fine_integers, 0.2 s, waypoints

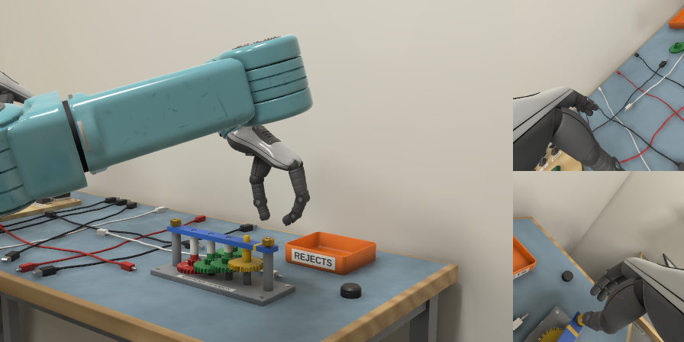R 542 -254 131, 2 0 -100, 11 -99 0, 28, tips 15 25 125, 23 68 125, 6 69 125. L 459 293 206, 0 0 -100, -100 0 0, 96, tips 15 12 123, 21 -106 124, 4 -106 125. Base. Camera -269 -860 375, 77 61 -17, 62 -78 -1
54216,-25422,13146,-31352,-1718,-260,2778,1460,2527,12453,2333,6752,12507,648,6857,12488,45905,29300,20580,-22233,22195,8,9600,1519,1196,12310,2117,-10566,12424,410,-10620,12529,0,0,0

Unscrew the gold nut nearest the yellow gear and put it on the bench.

53400,-24400,12245,-31238,2659,-182,2790,1473,2487,12459,2333,6777,12513,647,6881,12496,45927,29273,20576,-22234,22207,4,9600,1519,1196,12310,2117,-10566,12424,410,-10620,12529,-15,2,1
